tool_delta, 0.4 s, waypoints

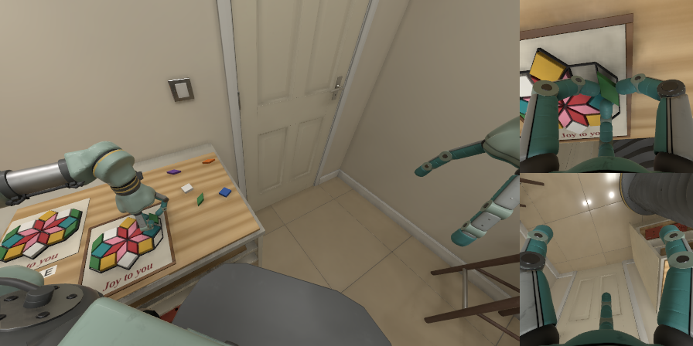R 338 226 171, 0 100 0, -96 0 27, 142, tips 0 -82 147, 71 41 147, -71 41 147. L -346 488 308, 0 100 0, 63 0 78, 23, tips 0 22 133, 15 -9 132, -16 -9 133. Base. Camera 524, 0 68 73, 100 0 0

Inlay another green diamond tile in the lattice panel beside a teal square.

R500500500 L502500507500500500485t500498499i499501499m502502499 B500500500
